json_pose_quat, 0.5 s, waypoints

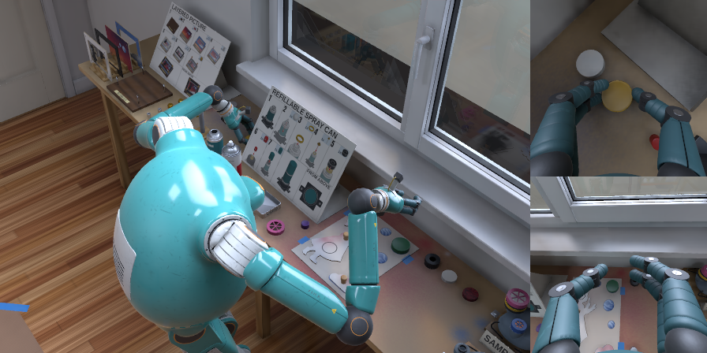R 553 -166 307, 81 29 -51, 34 -94 0, 30, tips 0 -24 146, 12 23 146, -12 23 147. L 385 578 23, 51 -23 -83, -54 -84 -10, 35, tips 0 27 145, 12 -21 145, -12 -30 147. Base. Camera -293 -1191 1562, 28 68 -68, 92 -39 -1
{"right": {"position": [0.553, -0.166, 0.307], "rotation": [0.083, -0.856, -0.150, -0.488], "gripper": 0.030, "thumb": [0.000, -0.024, 0.146], "index": [0.012, 0.023, 0.146], "middle": [-0.012, 0.023, 0.147]}, "left": {"position": [0.385, 0.578, 0.023], "rotation": [0.035, 0.914, -0.283, 0.289], "gripper": 0.035, "thumb": [0.000, 0.027, 0.145], "index": [0.012, -0.021, 0.145], "middle": [-0.012, -0.030, 0.147]}, "base": [0.000, 0.000, 0.000]}

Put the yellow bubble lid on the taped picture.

{"left": {"position": [0.373, 0.579, 0.073], "rotation": [0.045, 0.915, -0.288, 0.277], "gripper": 0.020, "thumb": [0.000, 0.019, 0.143], "index": [0.012, -0.020, 0.145], "middle": [-0.012, -0.018, 0.145]}}
